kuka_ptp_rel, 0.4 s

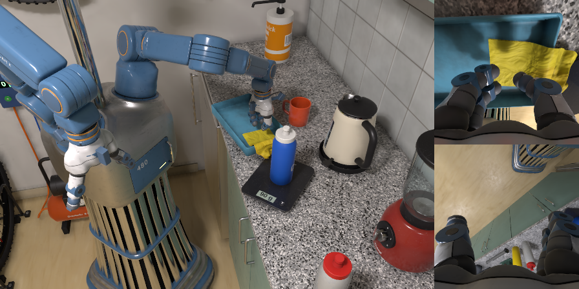R joints 5 1 -3 114 -22 64 -88, 360 -299 1263, 0 0 -100, 0 100 0, 115, tips 0 -72 116, 15 70 117, -15 70 117. L joints -21 80 -80 115 88 58 57, 380 371 969, 3 -2 -100, 87 -49 3, 18, tips 0 21 116, 15 -19 118, -15 -19 118. Torso joints 343. Camera 878 -595 1826, -44 61 -66, 83 56 -3

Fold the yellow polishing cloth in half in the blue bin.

L: PTP_REL {A1 3.19, A2 0.72, A3 2.71, A4 -0.56, A5 3.20, A6 -1.18, A7 -3.07}
L: GRIP(2.0)
L: SET_thumb({thumb_x 0.0, thumb_y -5.9, thumb_z 0.1})
L: SET_index({index_x 0.0, index_y 6.7, index_z 2.2})
L: SET_middle({middle_x 0.0, middle_y 6.8, middle_z 2.1})
